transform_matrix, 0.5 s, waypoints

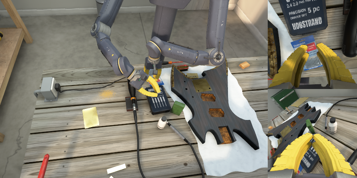R 640 77 136, 14 87 -47, 83 -36 -43, 0. L 473 22 37, 16 7 -98, 38 -92 0, 26. Camera 1156 57 903, -55 -12 -83, -27 96 4
right matrix: 0.544 0.827 0.140 0.640 0.326 -0.362 0.873 0.077 0.773 -0.430 -0.467 0.136; gripper: 0.000
left matrix: 0.909 0.384 0.160 0.473 0.378 -0.923 0.069 0.022 0.174 -0.002 -0.985 0.037; gripper: 0.026

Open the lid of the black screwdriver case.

right matrix: 0.567 0.811 0.143 0.676 0.306 -0.369 0.878 0.147 0.764 -0.454 -0.457 0.097
left matrix: 0.910 0.383 0.161 0.473 0.377 -0.924 0.067 0.022 0.174 0.000 -0.985 0.027; gripper: 0.024
